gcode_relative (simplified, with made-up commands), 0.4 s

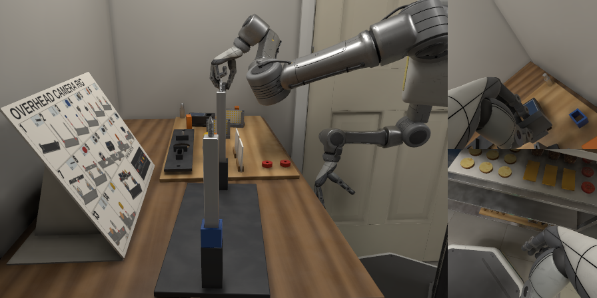R 299 -21 556, -62 1 -78, 73 36 -58, 104, tips 9 -10 133, 25 112 135, 7 113 135, -11 113 131. L 728 104 964, 1 -1 -100, -87 -50 -1, 7, tips 16 -36 134, 26 -60 136, 6 -60 135, -11 -46 61. Base. Camera 7 1220 1177, 51 -79 -33, -84 -54 0

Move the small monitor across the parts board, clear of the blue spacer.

T1 G91 G1 X-0.2 Y0.4 Z0.1
T2 G91 G1 X-82.4 Y25.8 Z-14.2 A0.0 B-0.1 C13.6 S0.0
T2 M100 (thumb) -1.0 0.0 0.0
